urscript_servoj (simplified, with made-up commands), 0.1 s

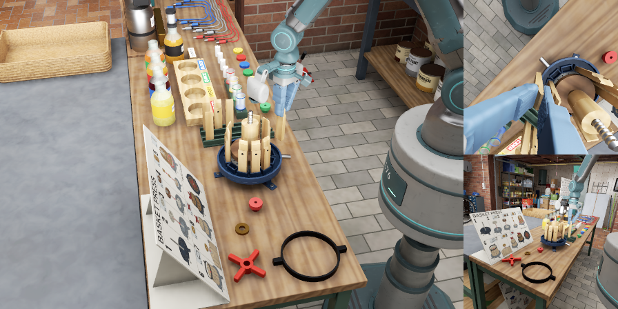R joints 30 30 117 1 31 23, 448 -234 197, 2 0 -100, 81 59 2, 6. Torso joints 284. Camera 700 940 1034, -7 -76 -65, -100 9 -1
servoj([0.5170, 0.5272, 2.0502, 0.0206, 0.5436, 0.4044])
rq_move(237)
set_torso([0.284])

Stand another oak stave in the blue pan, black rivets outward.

servoj([0.4476, 0.5339, 2.0503, 0.0366, 0.5252, 0.7305])
rq_move(255)
